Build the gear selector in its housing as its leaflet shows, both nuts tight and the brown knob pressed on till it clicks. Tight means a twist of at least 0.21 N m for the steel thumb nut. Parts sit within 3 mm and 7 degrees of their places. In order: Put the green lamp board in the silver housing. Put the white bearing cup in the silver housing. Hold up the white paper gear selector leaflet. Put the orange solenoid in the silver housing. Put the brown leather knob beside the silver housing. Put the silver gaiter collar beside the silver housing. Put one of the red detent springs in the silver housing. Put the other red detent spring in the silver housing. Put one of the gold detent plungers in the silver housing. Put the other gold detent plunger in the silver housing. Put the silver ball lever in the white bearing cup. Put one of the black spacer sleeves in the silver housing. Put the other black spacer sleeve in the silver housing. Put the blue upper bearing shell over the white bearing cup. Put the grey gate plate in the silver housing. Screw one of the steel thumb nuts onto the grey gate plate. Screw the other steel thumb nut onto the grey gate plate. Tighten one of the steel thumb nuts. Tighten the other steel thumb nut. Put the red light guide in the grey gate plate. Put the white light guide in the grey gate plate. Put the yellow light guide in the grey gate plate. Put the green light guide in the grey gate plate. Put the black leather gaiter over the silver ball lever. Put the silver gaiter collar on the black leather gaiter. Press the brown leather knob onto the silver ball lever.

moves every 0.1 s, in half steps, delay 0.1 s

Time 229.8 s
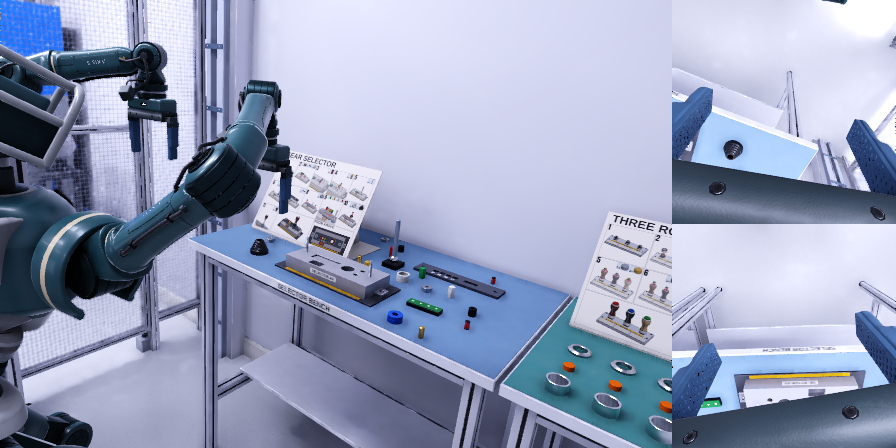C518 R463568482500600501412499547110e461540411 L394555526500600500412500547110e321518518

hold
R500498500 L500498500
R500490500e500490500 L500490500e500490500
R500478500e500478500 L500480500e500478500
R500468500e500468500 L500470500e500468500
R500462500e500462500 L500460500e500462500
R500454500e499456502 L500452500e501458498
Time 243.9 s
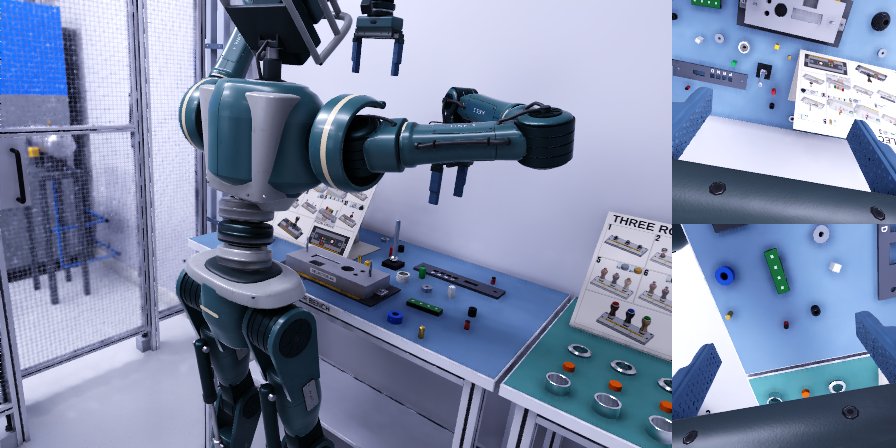C518 R567564512500600500564500577110e583518439 L522499559500600500423500564110e449462567

R494512502500496500460
R490530503500490500460
R488560502500490500460
R491584502500494500460
R493594501500496500460
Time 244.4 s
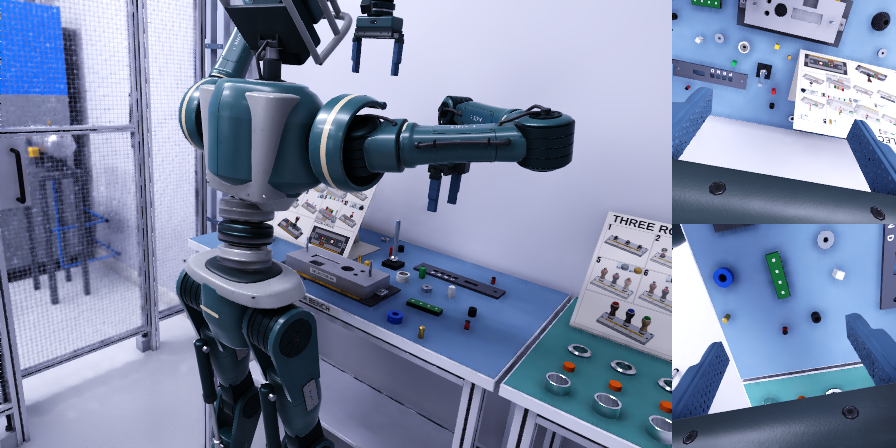C518 R565571513500600500560500580091e584520440 L522499559500600500423500564110e449462567

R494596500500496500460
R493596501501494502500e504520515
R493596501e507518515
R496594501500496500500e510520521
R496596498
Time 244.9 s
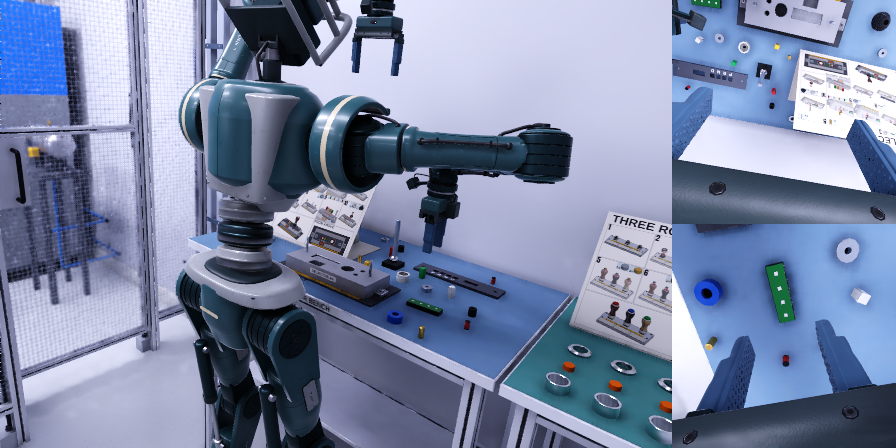C518 R564598514500600500557500582046e586527443 L522499559500600500423500564110e449462567

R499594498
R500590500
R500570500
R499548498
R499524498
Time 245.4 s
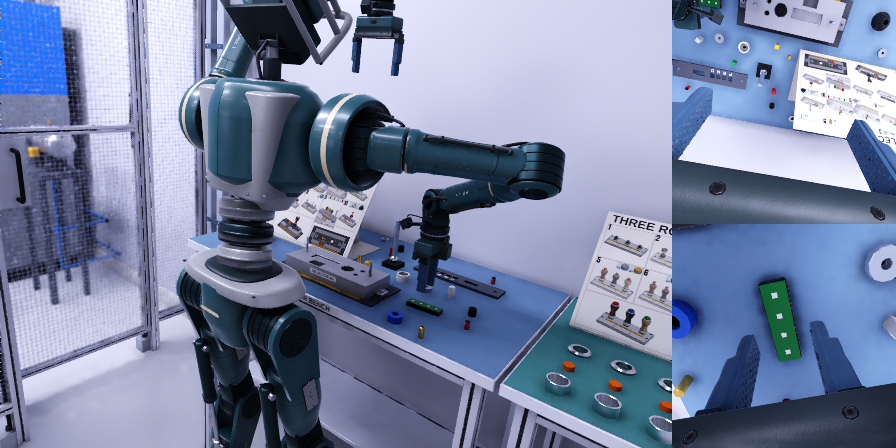C518 R563622514500600499556501583042e588534451 L522499559500600500423500564110e449462567

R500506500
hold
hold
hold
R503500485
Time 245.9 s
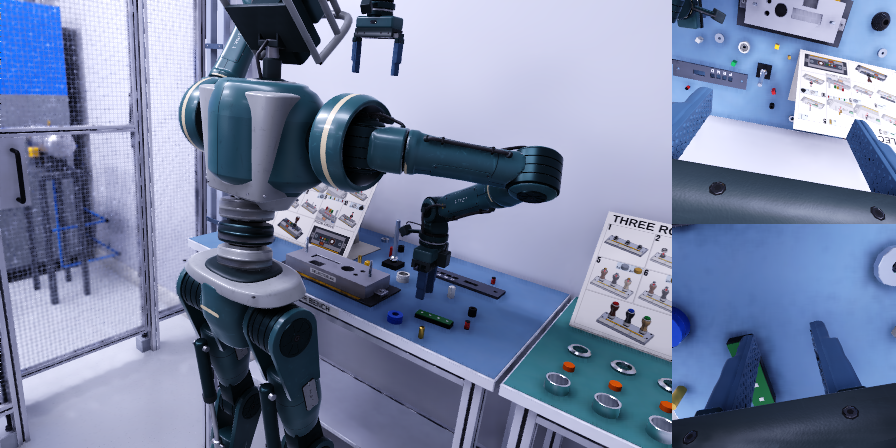C518 R563625513500600500556500583042e588536452 L522499559500600500423500564110e449462567

R507500468500498500500
R510500453500496500500
R512500446
R511500451500498500500
R507498465
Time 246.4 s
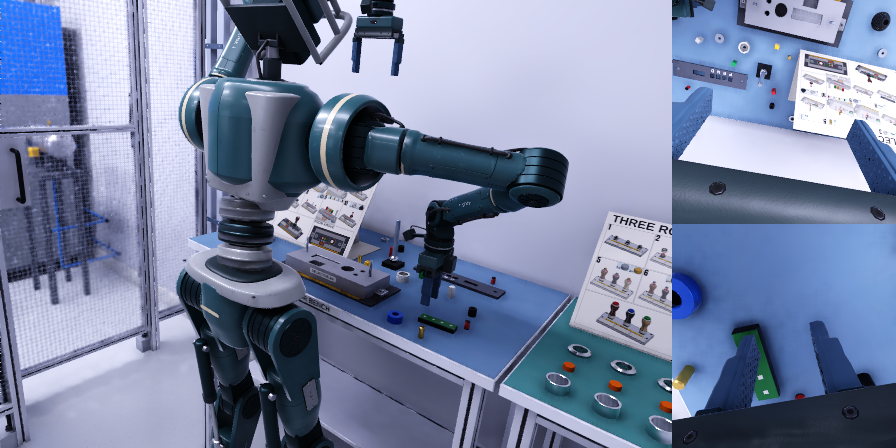C518 R565625504500600500555500584042e585535441 L522499559500600500423500564110e449462567

R504500483500498500500
hold
R500500500
hold
R500500497
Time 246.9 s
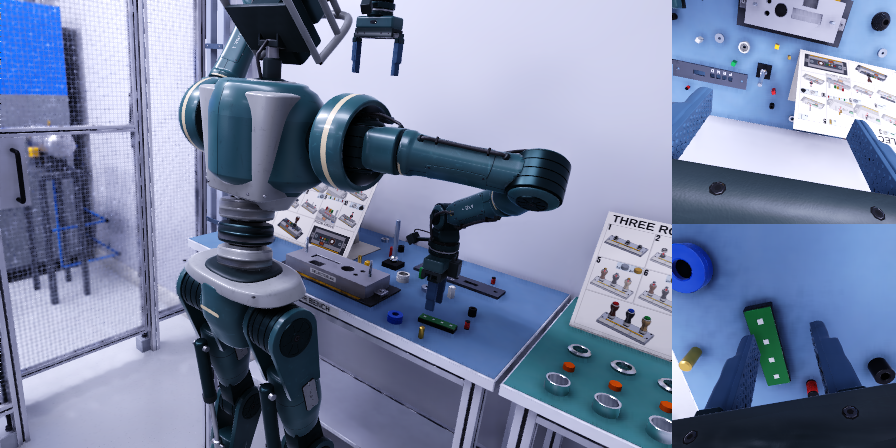C518 R567625499500600500553500585042e583535435 L522499559500600500423500564110e449462567

R504504486500502500500
R508510472
R508518467500502500500
R507524471500502500500
R504526483
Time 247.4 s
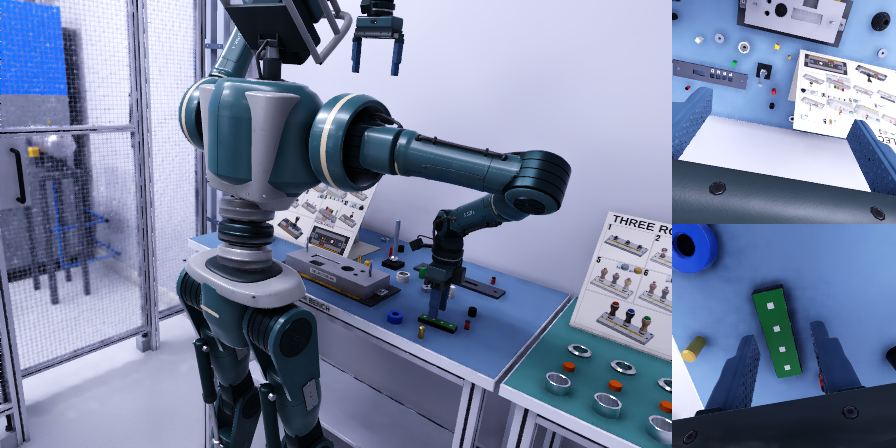C518 R568628493500600500555500584042e580535430 L522499559500600500423500564110e449462567

R503526495e498514501
R500516500
hold
hold
R500500500500500500460
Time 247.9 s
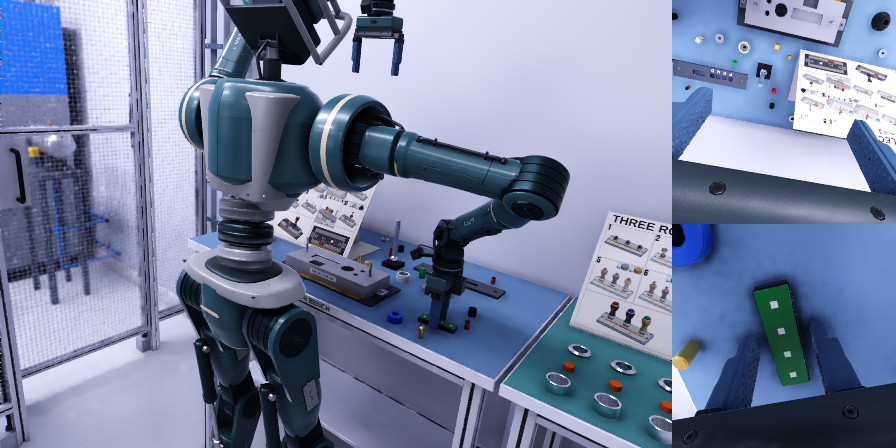C518 R568633492500600500555500584042e580537430 L522499559500600500423500564110e449462567

R500500500500500500460
R500500500500500500461
hold
hold
hold
R498496501
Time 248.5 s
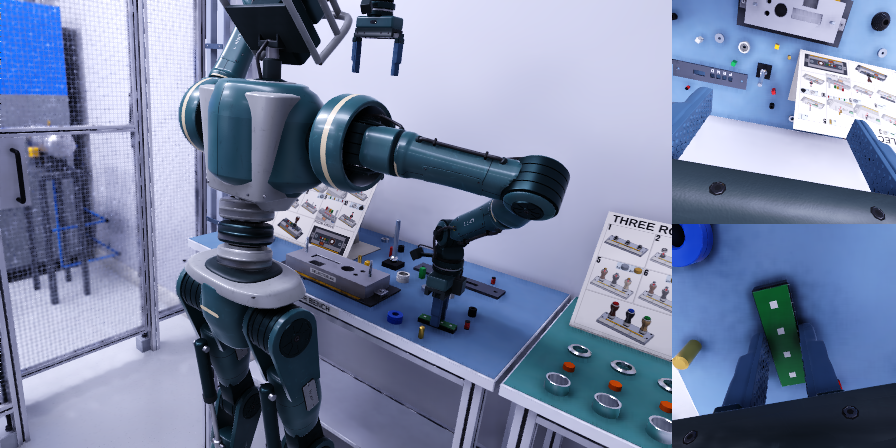C518 R568633492500600500555500584025e580537430 L522499559500600500423500564110e449462567

R492478506
R483458517500502500500
R463448537
R443446553500502500500
R434446561500502500500
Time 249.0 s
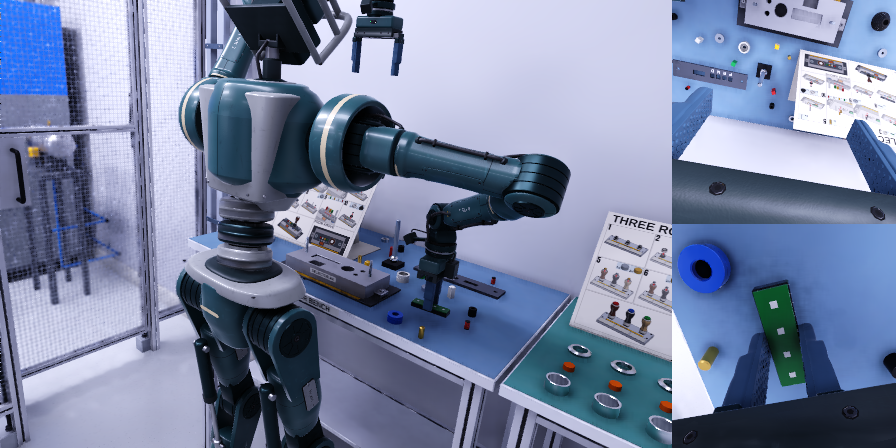C518 R562623498500600500556500583025e580536431 L522499559500600500423500564110e449462567

R432448562e534494587
R432448562500502500500e531492599
R434450564498504501500e525494607
R431460566498504501500e518496618
R429472568
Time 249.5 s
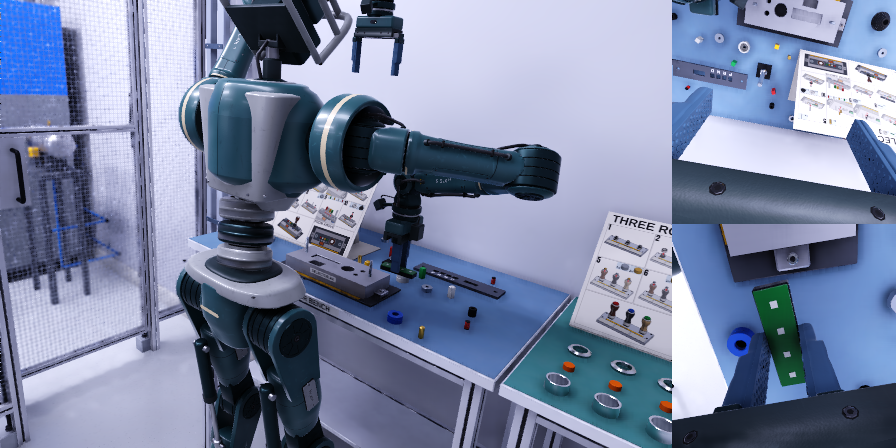C518 R543609516500600500558500581025e589536456 L522499559500600500423500564110e449462567

R424484572500502500500
R423494573500504500500
R422500571
R424504572503502500500e459510616
R426520570503502500500
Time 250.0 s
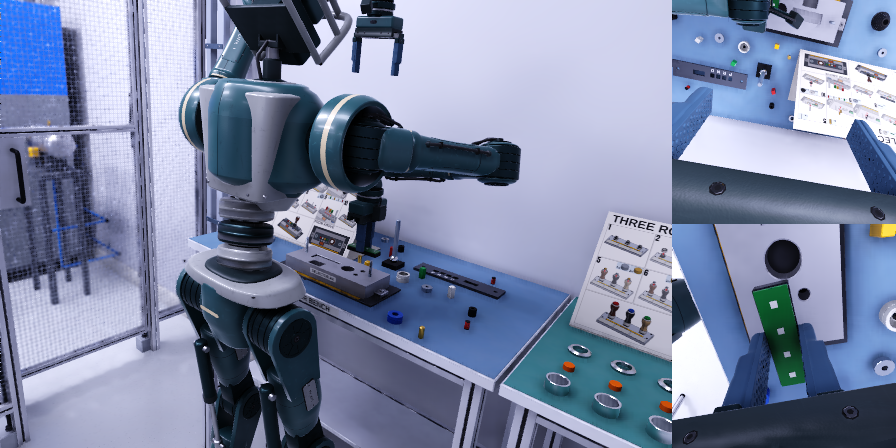C518 R522606535500600499560500580025e585538492 L522499559500600500423500564110e449462567

R429534568501502502500
R432548562501502502500
R438554557
R451546547502502499500
R466534534
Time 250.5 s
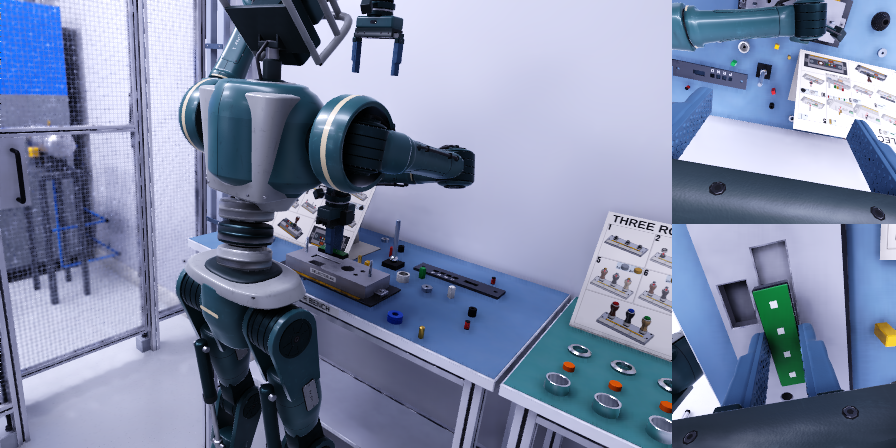C518 R503617553500600499562500579025e570547517 L522499559500600500423500564110e449462567

R486518517
R495506504501500502500
hold
hold
hold
R503502497500502500500
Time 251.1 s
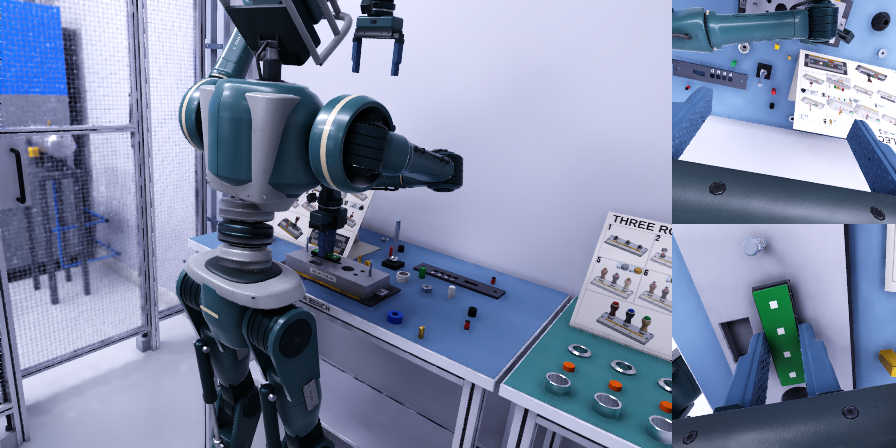C518 R500620556500600500562500578025e565550521 L522499559500600500423500564110e449462567

R503506495500504500500
R502508496
R500508497
R502508499
R502508499
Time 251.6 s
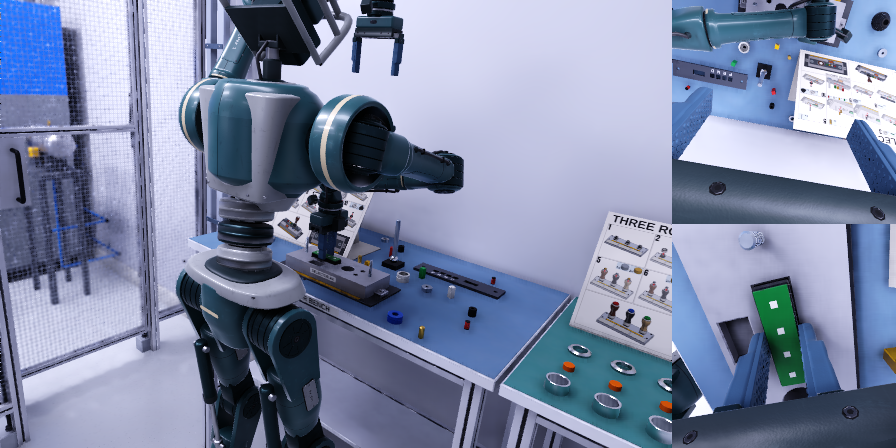C518 R500622555500600500564500577025e565551520 L522499559500600500423500564110e449462567

R500506500
hold
hold
R500502500500500500510
R500502500500500500506
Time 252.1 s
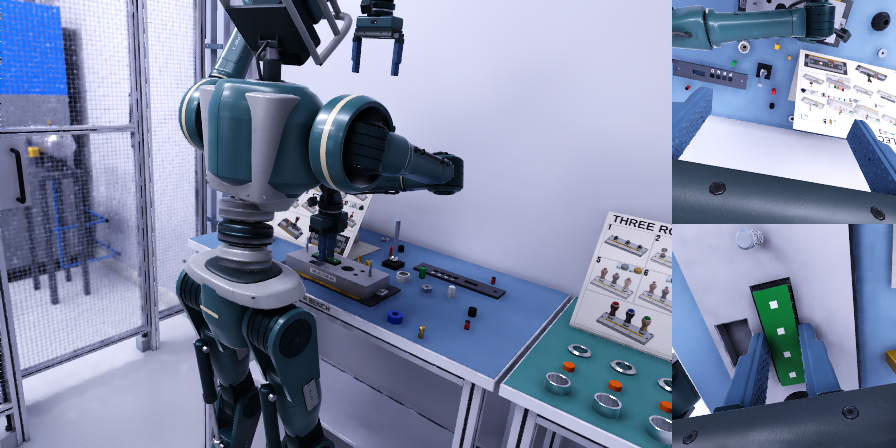C518 R500623555500600500564500577025e565552520 L522499559500600500423500564110e449462567

hold
hold
R504488499
R512466498
R536464499
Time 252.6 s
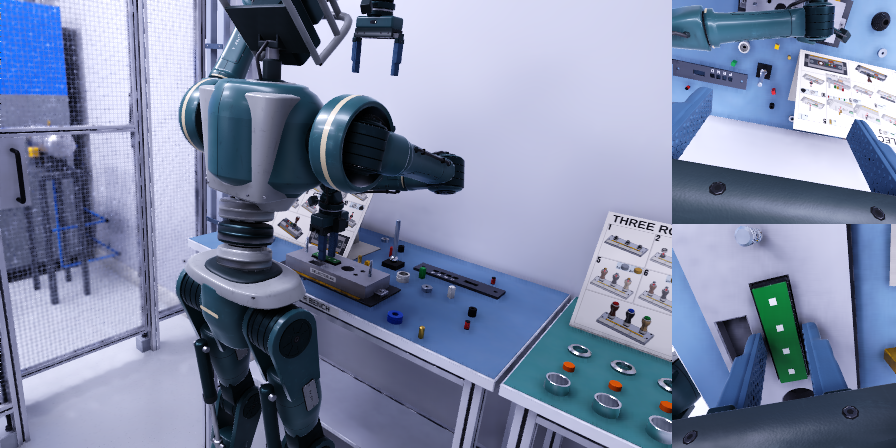C518 R501621555500600500564500577031e566551520 L522499559500600500423500564110e449462567

R574482498
R601498493
R607502493
R607504493499502498521
R608504495
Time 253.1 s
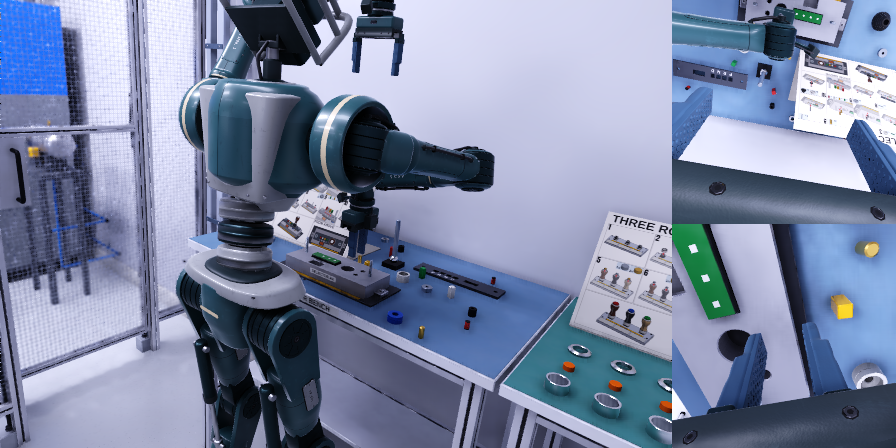C518 R524618554500600500564500577031e578545506 L522499559500600500423500564110e449462567

R607510496
R603518494500500500500
R591520494e517494455
R570518496e510496471
R544512499e506498482
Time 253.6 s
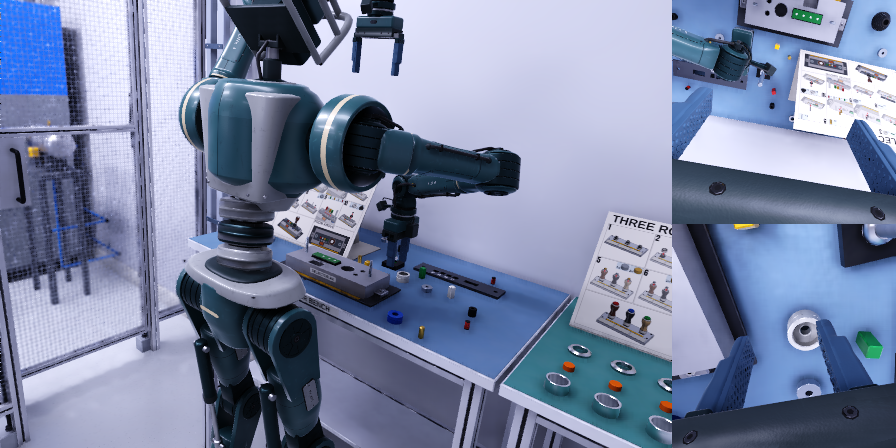C518 R551621552500600500564500576052e585543490 L522499559500600500423500564110e449462567

hold
hold
hold
R500500500
R500504500
R503516503
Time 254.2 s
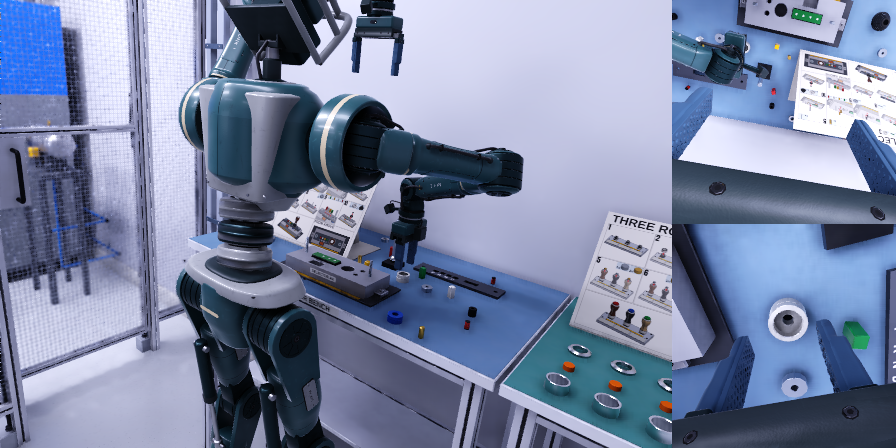C518 R555623552500600500564500576052e586543488 L522499559500600500423500564110e449462567

R502528506
R501534504
R501530502
R500518500
hold
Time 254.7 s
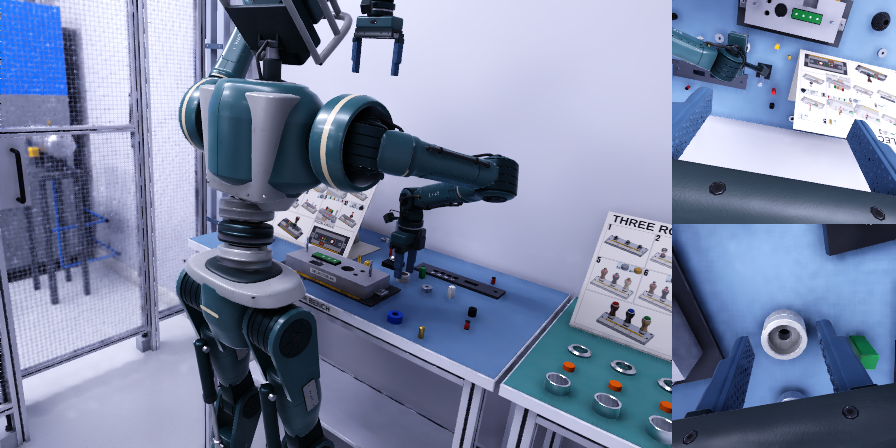C518 R555630553500600500565500576052e585546489 L522499559500600500423500564110e449462567

hold
R500500500500500500460
R500500500500500500460
R500500500500500500460
R500500500500500500460
R500500500500500500490
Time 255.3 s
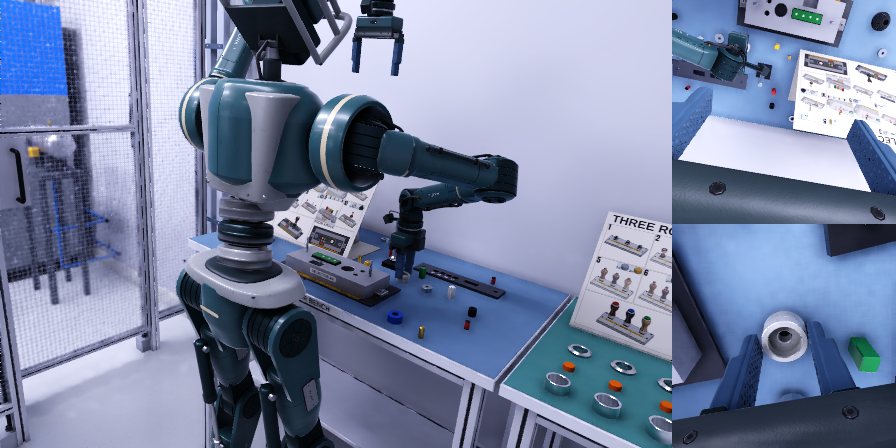C518 R555630553500600500565500576036e585547490 L522499559500600500423500564110e449462567

R500500500500500500490
R499496498500500500490
R490476498
R478454495
R451440489
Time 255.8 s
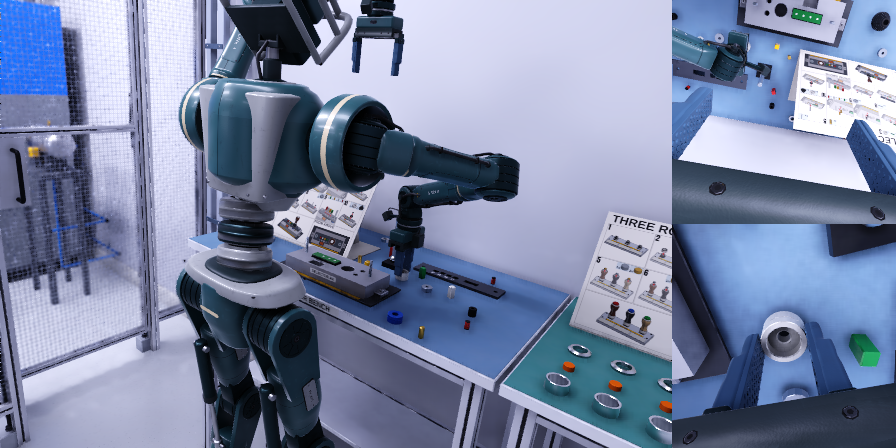C518 R554627552500600500565500576035e585546489 L522499559500600500423500564110e449462567

R425440479
R408454475
R400472475e488492539
R397488474
R400502474
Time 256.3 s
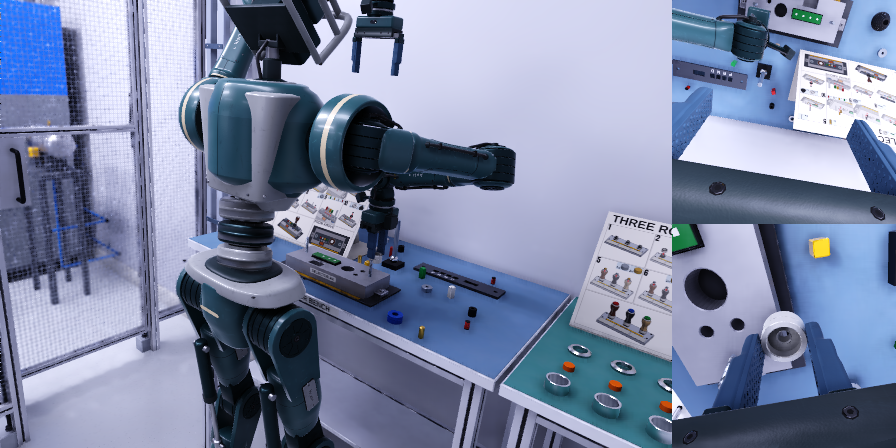C518 R531615547501600500564499576035e584541494 L522499559500600500423500564110e449462567

R418514477
R447516484
R472512492
hold
hold
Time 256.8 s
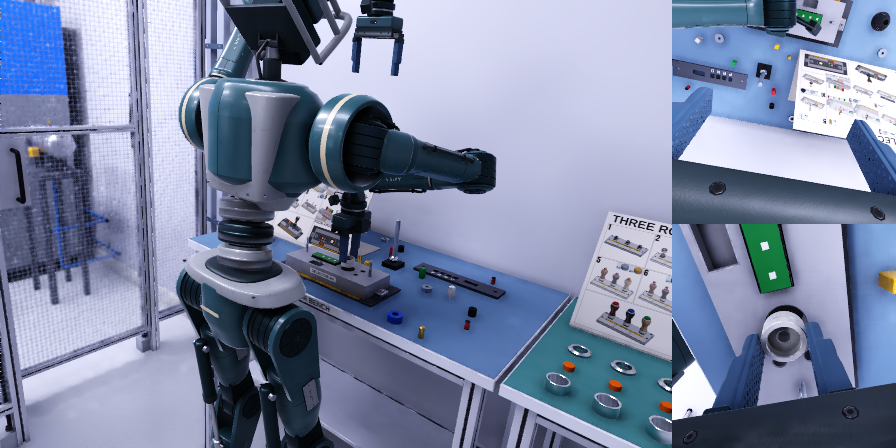C518 R515617542500600500565500576035e578546505 L522499559500600500423500564110e449462567

hold
R501502502
R501506502
R501510502
R501510502
R500510500
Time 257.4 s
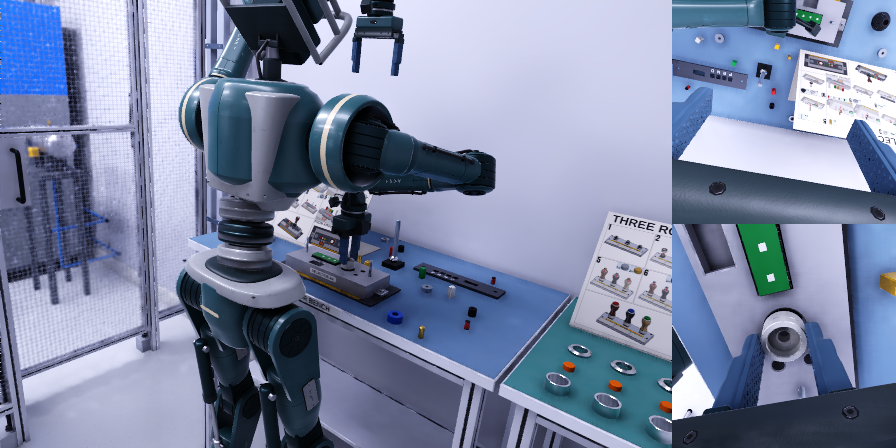C518 R516619543500600500565500576035e578547505 L522499559500600500423500564110e449462567

R500510500
R500510500
R500512500
R500512500
R500510500
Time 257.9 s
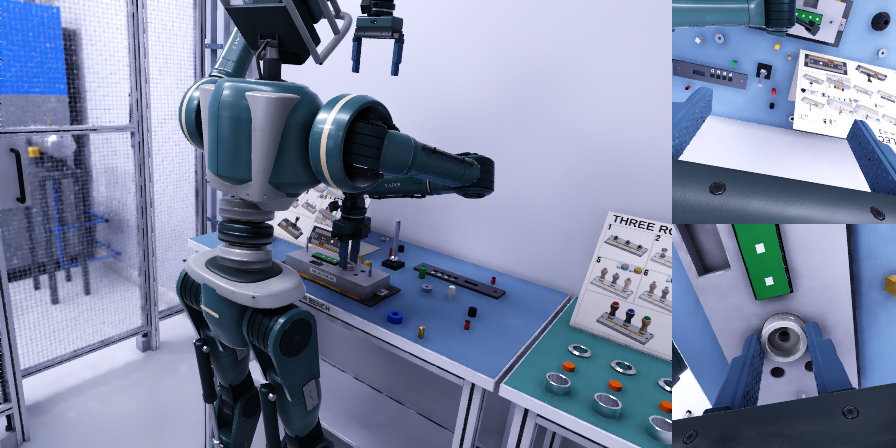C518 R516622543500600500564500576035e578549505 L522499559500600500423500564110e449462567

R500508500
hold
hold
hold
R500500500500500500510
R500500500500500500506
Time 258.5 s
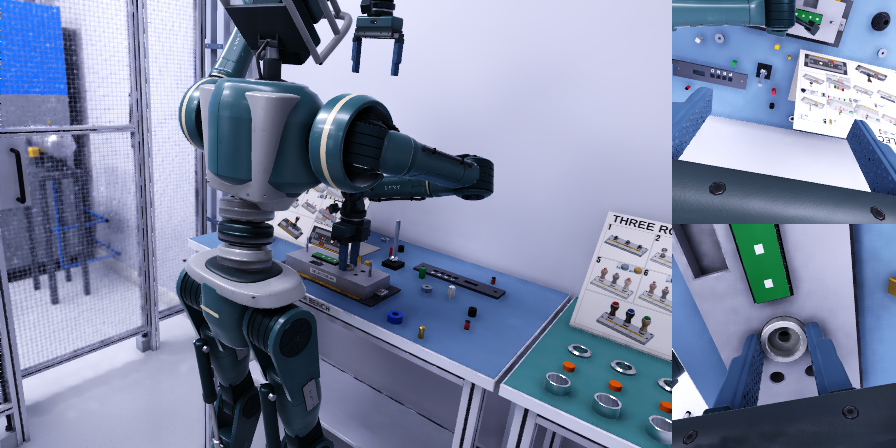C518 R516623543500600500564500576035e578549504 L522499559500600500423500564110e449462567

hold
hold
R501488502500500503500 L493500504500494500460
R502470506501500504500 L479502510498480501460
R508456525504500515500 L465518517497466503460
